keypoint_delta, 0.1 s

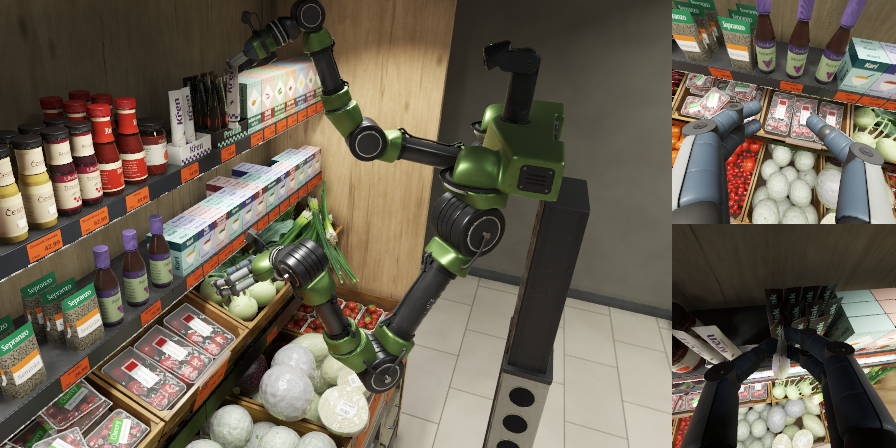R -251 236 1388, -70 58 41, 43 -11 90, 3, tips 0 -14 145, 12 7 146, -12 6 146. L -208 618 997, -84 50 20, 23 0 97, 49, tips 0 34 146, 12 -33 147, -12 -33 147. Camera 1468, 2 43 90, 100 -5 0

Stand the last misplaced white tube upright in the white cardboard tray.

R483500494488499468478500462t500507497i500493497m500493497 L500500500501500504499500495t500500500i500500500m500499500
